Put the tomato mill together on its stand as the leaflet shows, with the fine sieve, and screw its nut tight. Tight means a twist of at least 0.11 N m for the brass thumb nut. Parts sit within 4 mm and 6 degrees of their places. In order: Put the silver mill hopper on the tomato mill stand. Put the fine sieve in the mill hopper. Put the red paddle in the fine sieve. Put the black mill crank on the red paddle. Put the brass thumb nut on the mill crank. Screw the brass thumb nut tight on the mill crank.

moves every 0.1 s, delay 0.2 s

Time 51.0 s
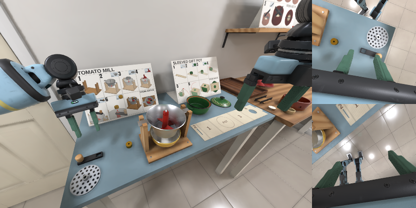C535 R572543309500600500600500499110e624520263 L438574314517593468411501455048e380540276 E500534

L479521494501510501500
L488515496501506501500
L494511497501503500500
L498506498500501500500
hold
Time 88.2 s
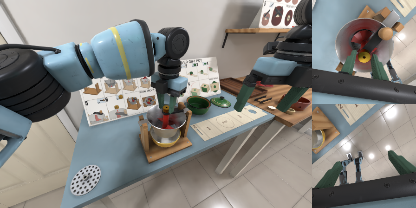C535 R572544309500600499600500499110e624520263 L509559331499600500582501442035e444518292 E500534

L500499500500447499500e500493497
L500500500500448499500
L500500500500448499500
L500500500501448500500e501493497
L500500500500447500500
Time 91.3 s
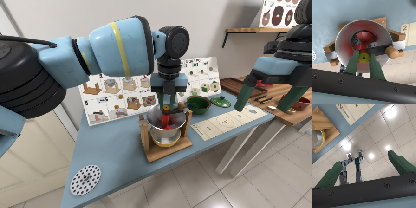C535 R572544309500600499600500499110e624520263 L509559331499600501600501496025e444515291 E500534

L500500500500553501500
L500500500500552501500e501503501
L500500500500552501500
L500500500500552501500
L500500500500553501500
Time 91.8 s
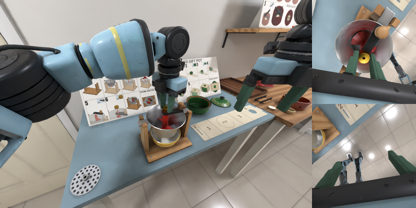C535 R572544309500600499600500499110e624520263 L509559331499600501566501425025e444518292 E500534

L500500500500553501500e501504501
L500500500500552501500
L500500501500552501500e500503500
L500500501500553500500
L500500500500553500500e500502501
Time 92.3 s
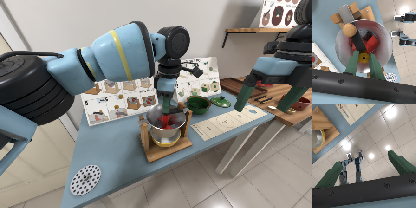C535 R572544309500600499600500499110e624520263 L509559331499600501465500406025e444521293 E500534

L500500500500552501500
L500500501500552501500
L500500501500553501500e502502501
L500500501500553501500
L500500500500552501500
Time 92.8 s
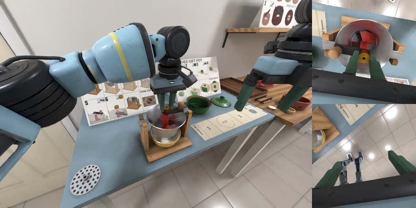C535 R572543309500600499600500499110e624520263 L509559331499600501405499468025e444523294 E500534

L500500500500552501500e502502501
L500500500499549501500
L500500500499531501500
L500500500500511500500
hold
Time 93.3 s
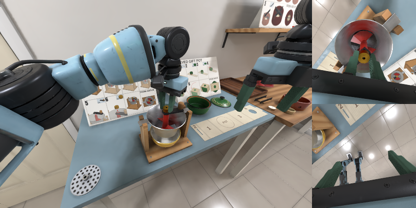C535 R572544309500600499600500499110e624520263 L509559331499600501426499567025e445525294 E500534

L500500500500500500500
L500500500500500500515
L500500500500500500510
hold
hold
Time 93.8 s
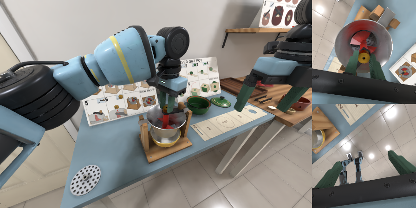C535 R572544309500600499600500499110e624520263 L509559331499600501433499574032e445525294 E500534

L500500500500496500500
L500500500500478500500e500496499
L500500500500459500500
L500500500501450500500
L500500500501448499500e499496500
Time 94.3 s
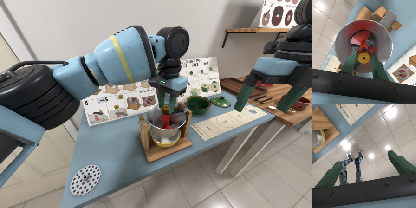C535 R572544309500600499600500499110e624520263 L509559331499600501423499564035e445524294 E500534

L500500500500447499500
L500500500500447500500
L500501500500448500500e501496499
L500500500500448500500
L500499500500448499500
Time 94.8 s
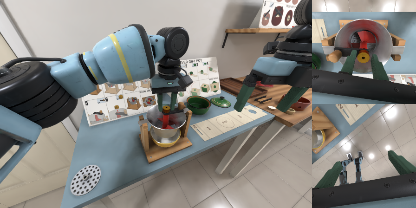C535 R572544309500600499600500499110e624521263 L509559331499600501402499483035e444523294 E500534

L500500500501448500500e501495499
L500500500501447500500
L500499500500447499500
L500500500500448499500e499494498
L500500500500448500500
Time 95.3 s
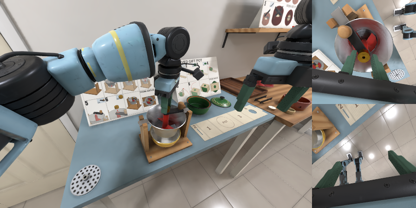C535 R572544309500600499600500499110e624520263 L509559331499600501469501405035e444521293 E500534

L500499499500448500500
L500500500500447499500e499494498
L500500500500447499500
L500500500500448500500
L500500500500448500500
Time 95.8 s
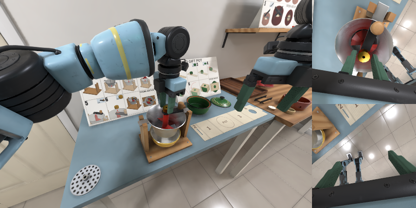C535 R572544309500600499600500499110e624520263 L509559331499600501562501421035e444518292 E500534

L500500500500448500500e500493497
L500500500501447500500
L500499500501447499500
L500500500500448499500e499494497
L499500501500448499500
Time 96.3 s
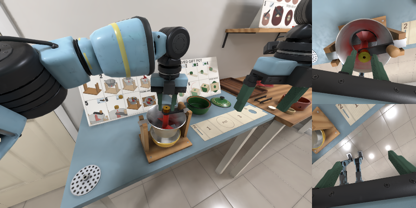C535 R572544309500600499600500499110e624520263 L509559331498600501600502507035e444515291 E500534

L500500500500448500500
L500500500500448500500e502492496
L500500500501447500500
L500499500501451500500
L500500500500470499500
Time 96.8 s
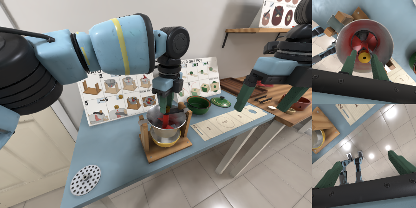C535 R572544309500600499600500499110e624520263 L509559331499600500550500587035e445512290 E500534

L500500500500489499500
L500500500500498500500
L500500500500500500486
hold
hold
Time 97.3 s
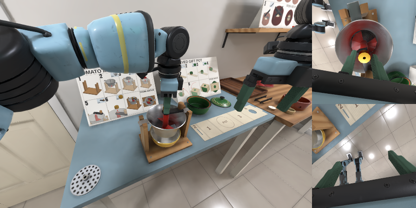C535 R572544309500600499600500499110e624520263 L509559331499600501504499600035e445510289 E500534

hold
L500500500500504501500
L500500500500522501495e501501500
L500500500500541500500
L500500500500551500500
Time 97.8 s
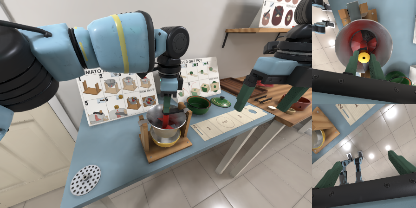C535 R572544309500600499600500499110e624520263 L509559331499600501505499600025e445510289 E500534

L500500500499553500500e500506503
L500500499499552500500
L500500499500552501500
L500500500500553501500e500506502
L500500500499553501500
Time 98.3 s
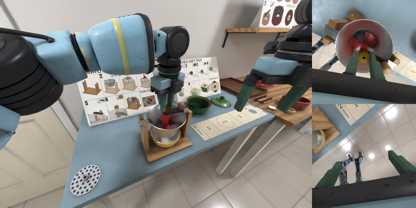C535 R572544309500600499600500499110e624520263 L509559331499600501575500566025e444513290 E500534

L500500500499552501500
L500500499500552501500e500504502
L500500500500552501500
L500500500500553501500
L500500500499553501500e501503500
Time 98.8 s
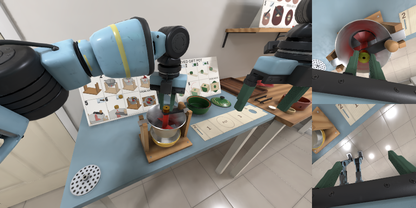C535 R572544309500600499600500499110e624520263 L509559331499600501594501465025e444517292 E500534

L499500500500552501500
L499500500500552501500
L499500500500553501500
L500500500500553501500e501504501
L500500500500552501500
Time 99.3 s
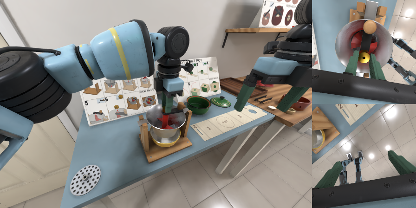C535 R572544309500600499600500499110e624520263 L509559331499600501532501405025e444519293 E500534

L500500500500552501500e500502500
L500500500500553500500
L500500500500553500500
L500500501500552501500e503502501
L501500501500552501500
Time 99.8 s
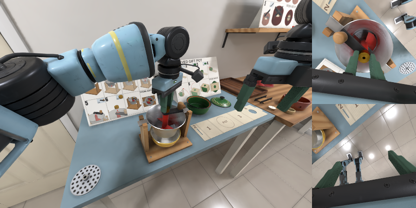C535 R572544309500600499600500499110e624520263 L509559331499600501431500427025e444522294 E500534

L501500500500553501500
L500500500500553501500e500501500
L500500500499552501500
L500500500499552501500
L500500500500549501500
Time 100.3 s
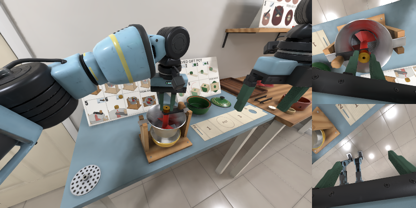C535 R572544309500600499600500499110e624520263 L509559331499600501401499517025e444523294 E500534

L500500500500531500500e499500500
L500500500500511500500
hold
hold
L500500500500500500515
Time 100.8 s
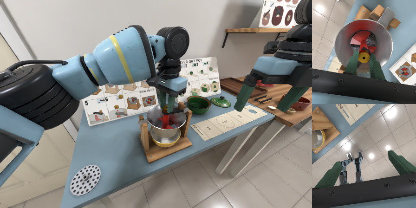C535 R572544309500600499600500499110e624520263 L509559331499600501433499574025e445524294 E500534

L500500500500500500510
hold
hold
L500500500500488500500
L500500500500468500500
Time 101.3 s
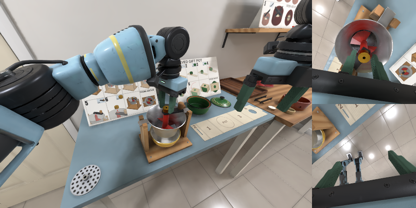C535 R572544309500600499600500499110e624520263 L509559331499600501433498574035e444524294 E500534

L500500500500453500500e500497499
L500500500500448500500
L500500500500447499500
L500500500500448499500e499496499
L500500500500448500500
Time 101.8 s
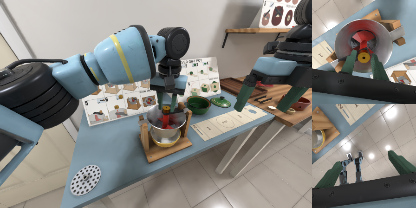C535 R572544309500600499600500499110e624520263 L509559332498600501403498522035e445524294 E500534

L500499500501447500500
L500500500501447500500e500495499
L500500500500448500500
L500500500500448499500
L500500500500448499500e499496499
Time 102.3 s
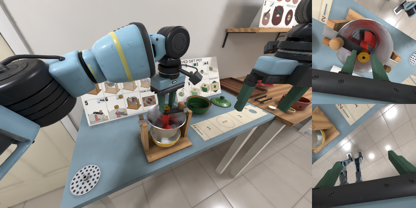C535 R572544309500600499600500499110e624520263 L509559331499600501428500431035e444522294 E500534

L499500500500448500500
L500500500500447500500
L501500500500447500500e500494497
L500499500500448500500
L500499500501448500500
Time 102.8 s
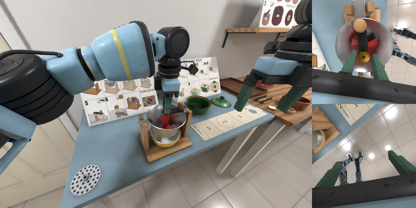C535 R572544309500600499600500499110e624520263 L509559331499600501517501401035e444520293 E500534

L500500500501448499500e500494499
L500500500500447499500
L499500500500447499500
L500501500500448500500e500494497
L500500500500448500500
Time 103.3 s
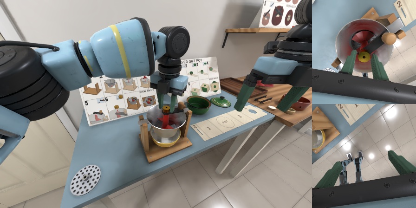C535 R572544309500600499600500499110e624520263 L509558331499600501591501459035e444517292 E500534

L500499500500448500500
L500500500501447499500e500493498
L500500500501459499500
L500499500500480500500
L500500500
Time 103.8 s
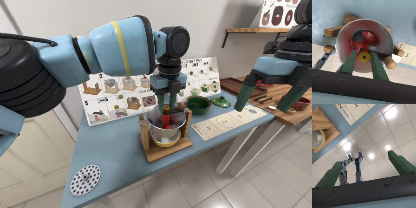C535 R572544309500600499600500499110e624520263 L509559331499600501585501553035e444514291 E500534

hold
L499500500500501500486
hold
L500500500500500500500
hold
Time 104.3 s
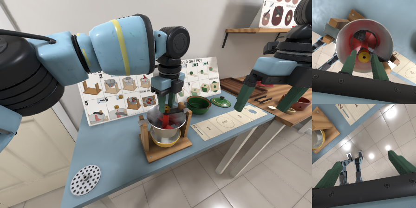C535 R572544309500600499600500499110e624520263 L509559331499600501574501567034e445513290 E500534

L500500500500511500500
L500500500500532500495
L500500500500546500500e499504502
L500500500500550500500
L500500500500551501500
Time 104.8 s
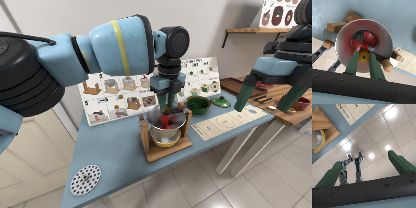C535 R572544309500600499600500499110e624520263 L509559331499600501587501550025e444514291 E500534

L500500500500551501500e501505502
L501501500499551501500
L500501500499550501500e501504501
L500501500500550501500
L500501500500551501500
